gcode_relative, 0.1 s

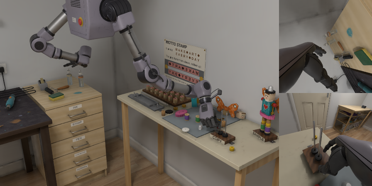R 390 -571 850, 30 -29 -91, -81 -59 -8, 29, tips 15 17 124, 23 77 125, 5 44 69, -11 40 63, -27 38 57. L 23 483 1012, -69 59 -42, -71 -66 24, 96, tips 15 12 123, 26 -105 124, 5 -106 125, -16 -106 122, -40 -102 103. Base. Camera -752 -1592 1643, 51 78 -37, 83 -56 -3

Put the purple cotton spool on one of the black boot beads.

T1 G91 G1 X-0.6 Y21.1 Z2.1 A0.0 B0.0 C3.5 S24.4
T1 M100 (little) -0.2 0.2 0.9
